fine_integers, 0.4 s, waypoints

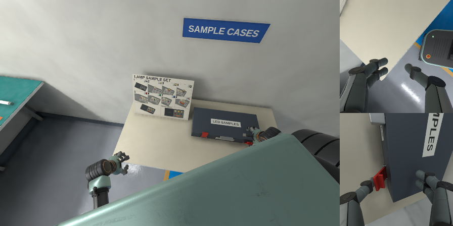R 250 -614 86, 28 -27 -92, 82 -43 37, 84, tips 0 -51 145, 12 50 147, -12 50 147. L 370 153 103, 29 -22 -93, -95 -13 -27, 36, tips 0 27 145, 12 -26 147, -12 -26 147. Base. Head -20 57. Camera 116 -26 887, 51 -18 -84, -34 -94 0
25018,-61439,8604,23756,13972,1478,8421,0,-5111,14531,1152,4996,14680,-1151,5046,14683,36953,15271,10251,-22612,20485,-5755,3582,0,2693,14531,1152,-2621,14687,-1152,-2577,14668,0,0,0,-3498,9985

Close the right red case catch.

26896,-62386,8605,25815,15364,-526,8419,0,-5125,14539,1151,5087,14667,-1152,5123,14665,36960,15280,10245,-22623,20493,-5742,3626,0,2702,14528,1151,-2612,14693,-1152,-2587,14662,-2,7,-1,-3496,9985
